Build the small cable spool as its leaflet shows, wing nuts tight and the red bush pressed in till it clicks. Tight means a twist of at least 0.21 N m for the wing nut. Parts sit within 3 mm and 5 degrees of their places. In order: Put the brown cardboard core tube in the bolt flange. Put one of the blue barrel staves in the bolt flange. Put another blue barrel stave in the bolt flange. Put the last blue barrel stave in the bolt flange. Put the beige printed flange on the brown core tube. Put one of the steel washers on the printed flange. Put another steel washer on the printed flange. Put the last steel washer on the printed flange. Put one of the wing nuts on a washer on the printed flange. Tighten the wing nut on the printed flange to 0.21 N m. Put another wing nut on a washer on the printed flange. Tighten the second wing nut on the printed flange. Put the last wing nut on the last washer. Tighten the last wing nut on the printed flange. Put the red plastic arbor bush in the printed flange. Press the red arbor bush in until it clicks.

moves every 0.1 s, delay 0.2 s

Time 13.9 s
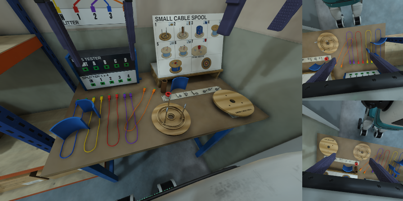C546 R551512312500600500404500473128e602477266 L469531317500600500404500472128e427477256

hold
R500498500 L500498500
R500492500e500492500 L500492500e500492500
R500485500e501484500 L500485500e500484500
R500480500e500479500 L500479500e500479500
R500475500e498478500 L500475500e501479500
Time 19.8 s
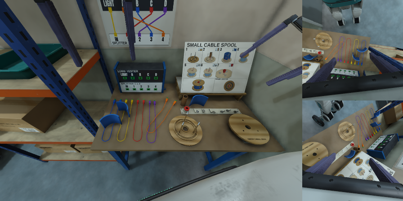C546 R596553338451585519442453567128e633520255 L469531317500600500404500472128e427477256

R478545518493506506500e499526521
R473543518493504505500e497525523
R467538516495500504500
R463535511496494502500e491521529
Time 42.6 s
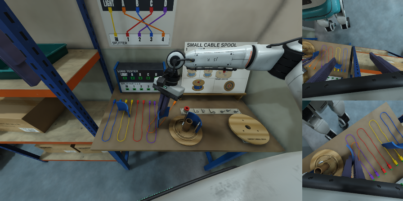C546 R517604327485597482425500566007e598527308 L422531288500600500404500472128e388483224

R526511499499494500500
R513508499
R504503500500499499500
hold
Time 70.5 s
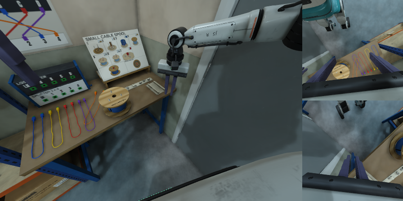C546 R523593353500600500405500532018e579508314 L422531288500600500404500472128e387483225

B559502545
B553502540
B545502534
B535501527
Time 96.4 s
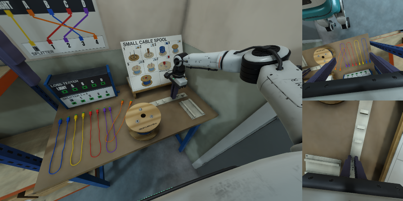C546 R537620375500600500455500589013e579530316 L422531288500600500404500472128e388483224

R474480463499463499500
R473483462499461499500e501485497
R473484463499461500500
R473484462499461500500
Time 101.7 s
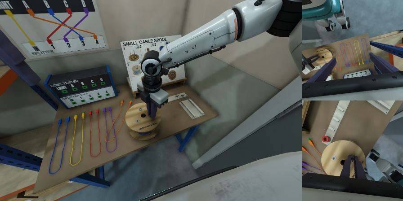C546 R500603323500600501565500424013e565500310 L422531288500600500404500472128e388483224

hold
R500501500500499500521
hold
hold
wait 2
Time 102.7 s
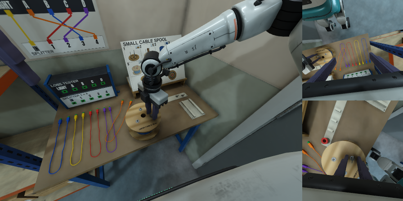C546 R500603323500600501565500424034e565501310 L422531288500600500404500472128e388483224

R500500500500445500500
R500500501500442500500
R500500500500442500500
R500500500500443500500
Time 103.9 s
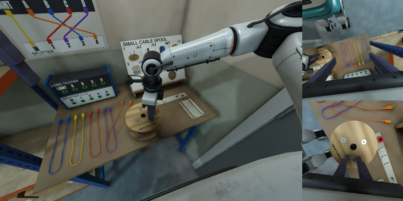C546 R500603323500600500498500600034e572514314 L422531288500600500404500472128e388483224

R500500500500443500500e501505501
R500501500500443500500
R499500500500442500500
R500500500500442500500
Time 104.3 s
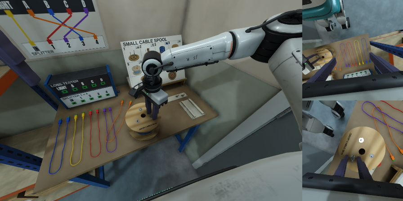C546 R500603323500600500422500562034e573517315 L422531288500600500404500472128e388483224

R501500500500443500500e500504501
R500500500500444499500
R500500500500451499500
R500501500500462500482
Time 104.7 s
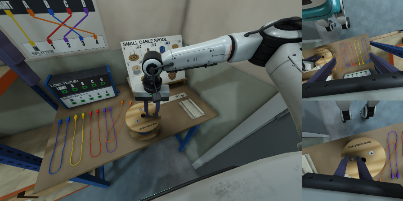C546 R500603323500600500402500479034e573520316 L422531288500600500404500472128e388483224

R500500500500478500500
hold
hold
hold
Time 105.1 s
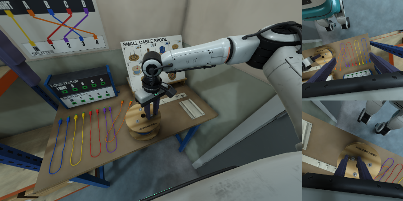C546 R500603323500600500423500437034e573521316 L422531288500600500404500472128e388483224

hold
R500500500500504500500
R500500500500523500500e500496499
R500501500500543500500
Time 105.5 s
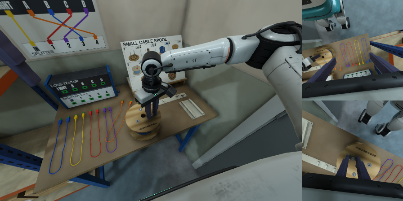C546 R500603323500600500422500437027e573521316 L422531288500600500404500472128e388483224

R500501500500552500500
R500501500500553500500e499494499
R500501500500553500500
R500501500500554500500
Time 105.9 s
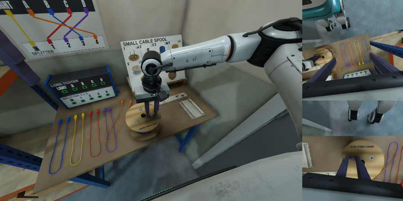C546 R500603323500600500400500497027e573519315 L422531288500600500404500472128e388483224

R500501500501554500500
R500501500501553500500e499491498
R500501500500553500500
R500501500500554500500
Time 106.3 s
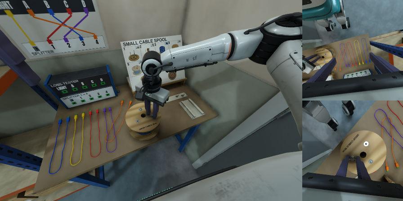C546 R500603323500600500429500571027e572516315 L422531288500600500404500472128e388483224

R500501500500554500500
R500501500500553500500e498492498
R501501500500553500500
R501501500500553500500
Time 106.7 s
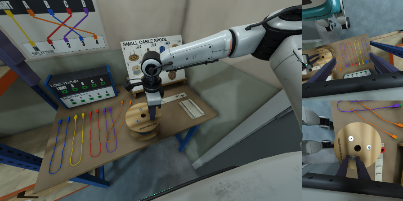C546 R500603323500600500504500600027e571513314 L422531288500600500404500472128e388483224

R500501500500554500500
R500501500500554500500e495490497
R500501500500553500500
R500501500500553500500
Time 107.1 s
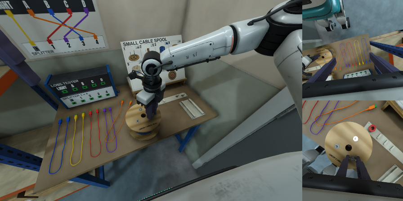C546 R500603323500600500576500565027e570510313 L422531288500600500404500472128e388483224

R500501500500554500500
R500501500500554499500
R500501500500553499500e493488496
R500501500500552500500
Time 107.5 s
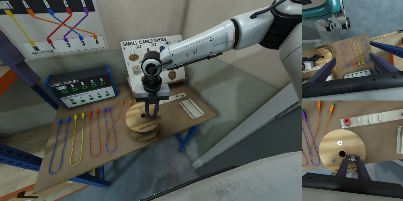C546 R500603323500600500599500489027e568506312 L422531288500600500404500472128e388483224

R500501500500546500500
R500501500500536500500
R500501500500520500500
hold
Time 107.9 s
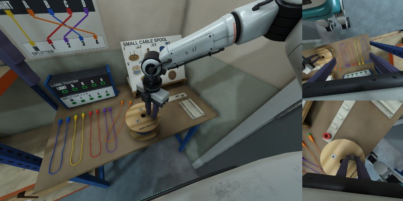C546 R500603323500600500566500425027e566502310 L422531288500600500404500472128e388483224

hold
R500501500500500500510
R500501500500500500507
hold
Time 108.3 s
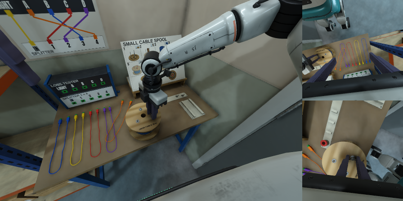C546 R500603323500600500557500418027e566501310 L422531288500600500404500472128e388483224

hold
R500500500500495500500
R500499500500475500500
R500499500500454500500
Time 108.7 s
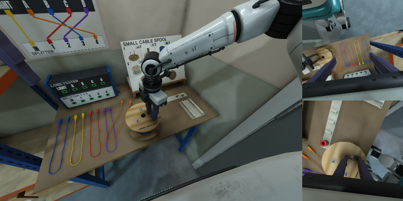C546 R500603323500600500560500420034e566502310 L422531288500600500404500472128e388483224

R500500501500444500500e504509504
R500500501500442500500
R500500500500442500500
R500500500500443500500
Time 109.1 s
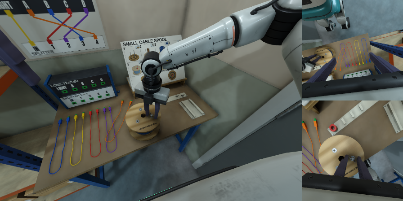C546 R500603323500600500599500486034e568506312 L422531288500600500404500472128e388483224

R500500500500443500500
R500500500500442500500e503507502
R500500500500442500500
R499500500500443500500
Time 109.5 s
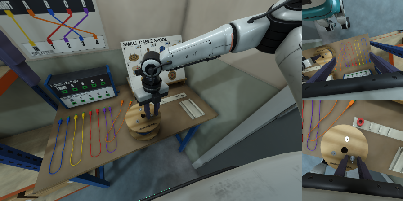C546 R500603323501600500574500567034e570511313 L422531288500600500404500472128e388483224

R500500500500443500500
R500500500499442500500e504505501
R500500500499442500500
R500500500500443500500
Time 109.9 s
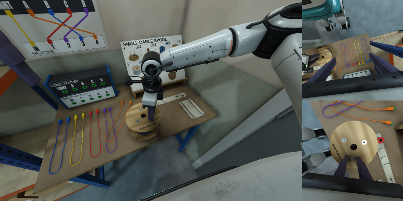C546 R500603323500600500495500600034e571514314 L422531288500600500404500472128e388483224

R500500500500443500500
R500500500500442500500
R500500500500442500500e501504501
R500500500500442500500
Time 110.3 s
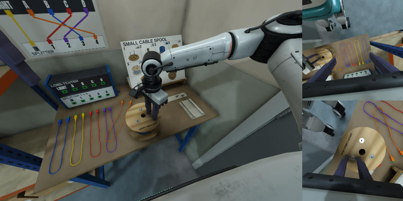C546 R500603323500600500419500559034e573518315 L422531288500600500404500472128e388483224

R500500500500442500500
R500501500500444499500
R500500500500451499500e498503501
R500500500500462500466
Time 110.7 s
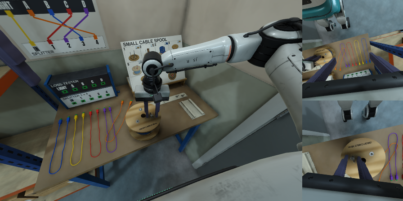C546 R500603323500600500403500476034e573521316 L422531288500600500404500472128e388483224

R500500500500478500500
hold
hold
hold
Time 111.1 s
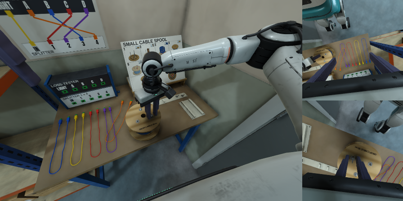C546 R500603323500600500418500442013e573521316 L422531288500600500404500472128e388483224

hold
R500500500500504500500
R500500500500525500500
R500500500500547500500e498494499
R500500500500556500500
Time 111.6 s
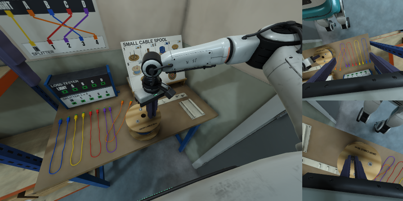C546 R500603323500600500414500449013e573521316 L422531288500600500404500472128e388483224

R500500500500557500500
R500500500500557500500e497494499
R500500500500558500500
R500500500500558500500
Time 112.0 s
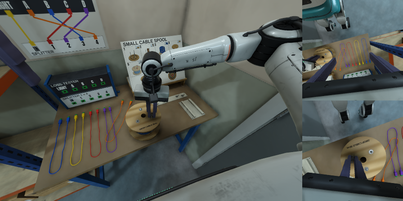C546 R500603323500600500405500530013e572518315 L422531288500600500404500472128e388483224

R500500500501558500500e498492498
R500500500501558500500
R500500500500558500500
R500500500500558500500e497491498
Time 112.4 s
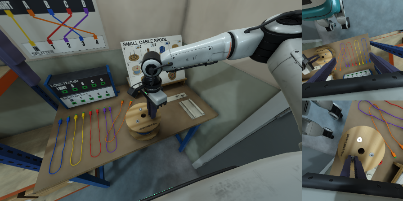C546 R500603323500600500463500593013e572515315 L422531288500600500404500472128e388483224

R500501500500557500500
R500501500500558500500
R500501500500558500500
R500501500501558500500e496489497
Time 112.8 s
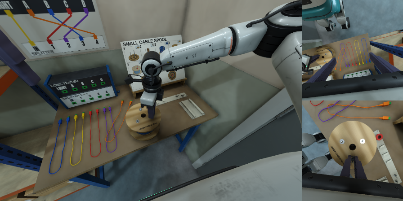C546 R500603323500600500549500587013e571512314 L422531288500600500404500472128e388483224

R500501500501558500500
R500501500500557500500
R500501500500557500500e494489496
R500501500500558500500
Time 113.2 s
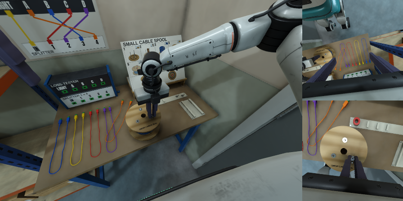C546 R500603323500600500599500517013e569508313 L422531288500600500404500472128e388483224

R500501500500557500500
R500501500500549500500
R500501500500539500500
R500501500500522500500
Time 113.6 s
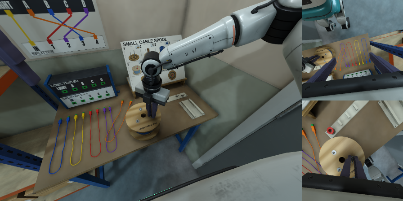C546 R500603323500600500577500437013e567503311 L422531288500600500404500472128e388483224

R500501500500507500500
hold
hold
R500500500500500500521
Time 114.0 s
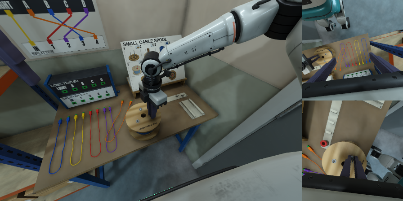C546 R500603323500600500557500417013e566502310 L422531288500600500404500472128e388483224

hold
hold
R500500500500499500500
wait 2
R500500500500487500500
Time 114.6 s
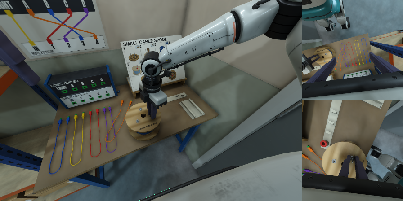C546 R500603323500600500557500418034e566502310 L422531288500600500404500472128e388483224

R500500500500463500500
R500500500500447500500e504509504
R500500500500443500500
R500500500500443500500
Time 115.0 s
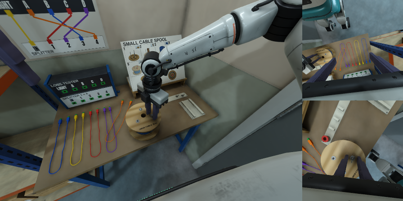C546 R500603323500600500583500444034e567505312 L422531288500600500404500472128e388483224

R500501500500443500500
R500500501500442500500
R500500500500442500500e503507502
R500500500500442500500
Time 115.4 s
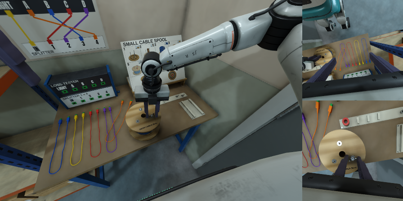C546 R500604323500600500596500528034e570510313 L422531288500600500404500472128e388483224

R499500500500442500500
R500500500500443500500
R500500500500443500500e503505501
R500500500500442500500
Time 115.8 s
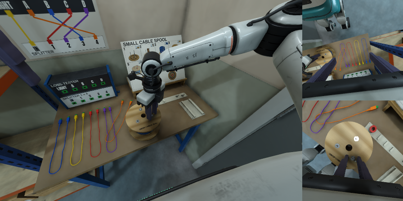C546 R500603323500600500538500592034e571514314 L422531288500600500404500472128e388483224

R500500500500442500500
R500500500499443500500
R500500500499443499500e502504501
R500500500500442500500
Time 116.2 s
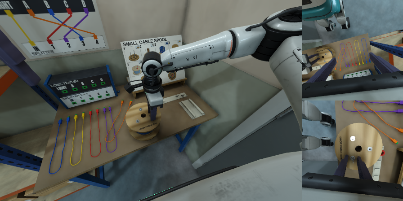C546 R500603323500600500453500588034e572517315 L422531288500600500404500472128e388483224

R500500500500442500500
R501500500500443500500
R500500500500443500500e501505501
R500500500500447500500
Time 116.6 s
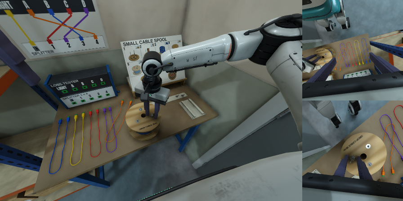C546 R500603323500600500402500520034e573520315 L422531288500600500404500472128e388483224

R499500500500455500500
R500500500500469500482
R500500500500486500500
hold
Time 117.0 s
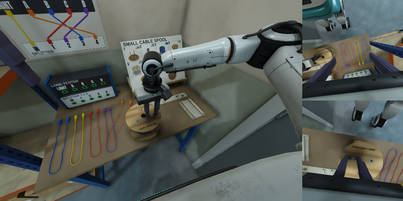C546 R500603323500600500414500449034e574522316 L422531288500600500404500472128e388483224

hold
hold
hold
R500500500500513500500e498494499
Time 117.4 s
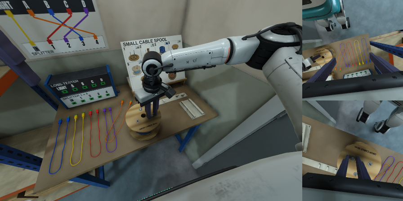C546 R500603323500600500418500443027e574522316 L422531288500600500404500472128e388483224

R500501500500537500500
R500501500500553500500
R500501500500557500500
R500501500500557500500
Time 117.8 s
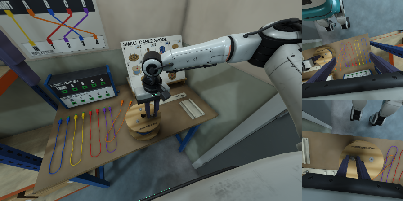C546 R500603323500600500401500488027e573520316 L422531288500600500404500472128e388483224

R500501500500557500500e496493499
R500501500500558500500
R500501500500558500500
R500501500500557500500e495494499
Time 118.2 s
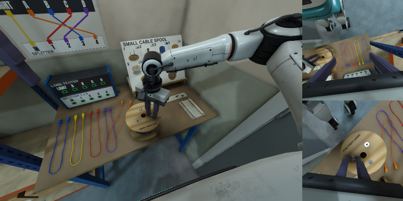C546 R500603323500600500427500569027e573517315 L422531288500600500404500472128e388483224

R500501500500557500500
R500501500500558500500
R500501500500558500500e496491498
R500501500500557500500
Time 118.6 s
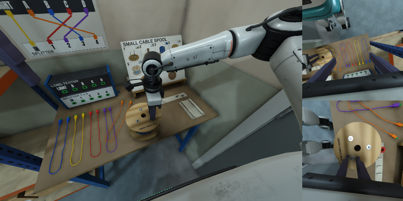C546 R500603323500600500507500600027e572515315 L422531288500600500404500472128e388483224

R500501500500557500500
R500501500500558500500
R500501500500558500500e495490497
R500501500500558500500
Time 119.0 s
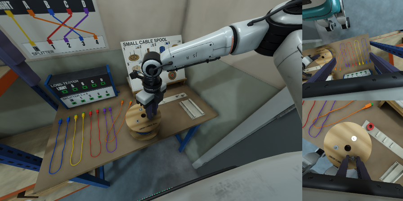C546 R500603323500600500581500558027e570511314 L422531288500600500404500472128e388483224

R500501500500558500500
R500501500500557500500
R500501500500557500500e493488496
R500501500500553500500
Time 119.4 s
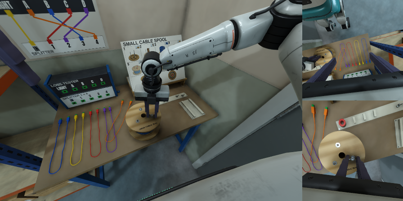C546 R500603323500600500597500474027e568507312 L422531288500600500404500472128e388483224

R500501500500545500500
R500501500500531500500
R500501500500513500500
R500501500500503500500
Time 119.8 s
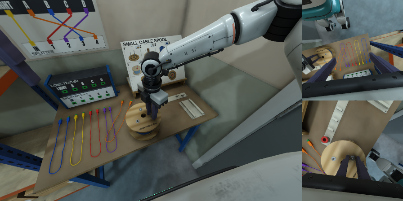C546 R500603323500600500560500420027e566503311 L422531288500600500404500472128e388483224

hold
hold
R500501500500499500510
R500501500500499500507
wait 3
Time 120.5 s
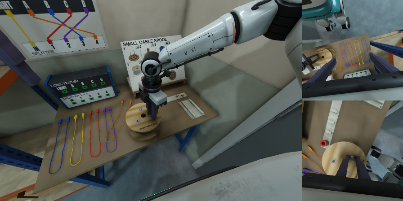C546 R500603323500600500557500418027e566502311 L422531288500600500404500472128e388483224

hold
R500499500500487500500
R500499500500463500500
R500500500500447500500
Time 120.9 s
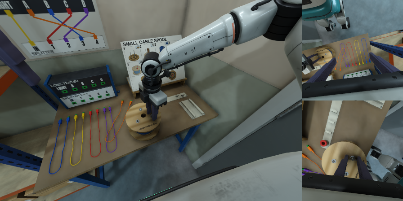C546 R500604323500600500560500420034e566503311 L422531288500600500404500472128e388483224

R500500500500443500500e505509503
R500500500500443500500
R500500500500442500500
R500500501500442500500
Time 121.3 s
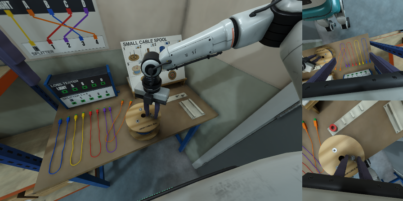C546 R500603323500600500599500485034e569507312 L422531288500600500404500472128e388483224

R500500500500443500500e504509503
R500500500500443500500
R500500500500442500500e503507502
R500500500500442500500
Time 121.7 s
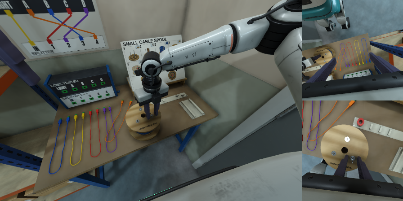C546 R500603323500600500574499567034e571512314 L422531288500600500404500472128e388483224

R500500500499442500500
R500500500499443500500e502506501
R500500500500443500500
R500500500500442500500
